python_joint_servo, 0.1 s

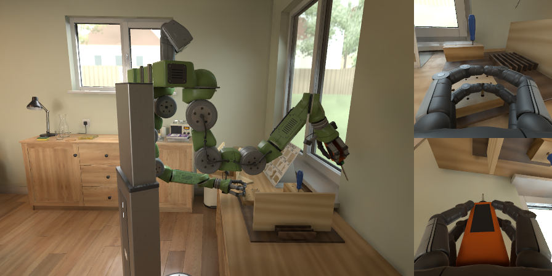R joints 25 9 65 68 56 -139 -40, 589 -420 1102, 53 -19 -83, 34 94 1, 29, tips 19 -22 145, 18 23 144, -18 26 146, -18 -25 146. L joints -6 -32 30 76 114 -45 -8, 480 -4 813, 71 -70 -10, -70 -71 0, 0, tips 18 7 130, 18 -6 130, -18 -8 131, -18 8 132. Torso joints 684. Base. Camera -334 -966 1362, 49 85 -20, 87 -50 1
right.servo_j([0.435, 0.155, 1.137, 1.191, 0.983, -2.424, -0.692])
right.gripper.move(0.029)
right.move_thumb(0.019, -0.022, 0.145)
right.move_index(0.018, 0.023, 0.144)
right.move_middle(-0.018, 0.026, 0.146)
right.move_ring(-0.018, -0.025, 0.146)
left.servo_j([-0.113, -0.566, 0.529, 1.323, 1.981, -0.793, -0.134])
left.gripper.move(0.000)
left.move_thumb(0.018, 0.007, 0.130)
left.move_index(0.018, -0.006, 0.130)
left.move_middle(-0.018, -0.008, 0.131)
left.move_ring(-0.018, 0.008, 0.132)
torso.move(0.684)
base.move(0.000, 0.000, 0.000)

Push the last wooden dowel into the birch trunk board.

right.servo_j([0.435, 0.155, 1.141, 1.189, 0.985, -2.428, -0.689])
right.gripper.move(0.014)
right.move_thumb(0.018, 0.012, 0.127)
right.move_index(0.020, -0.026, 0.108)
right.move_middle(-0.016, -0.024, 0.118)
right.move_ring(-0.016, 0.025, 0.115)
left.servo_j([-0.113, -0.559, 0.521, 1.316, 1.990, -0.794, -0.143])
left.move_thumb(0.018, 0.006, 0.129)
left.move_index(0.018, -0.003, 0.129)
left.move_middle(-0.018, -0.004, 0.129)
left.move_ring(-0.018, 0.004, 0.129)
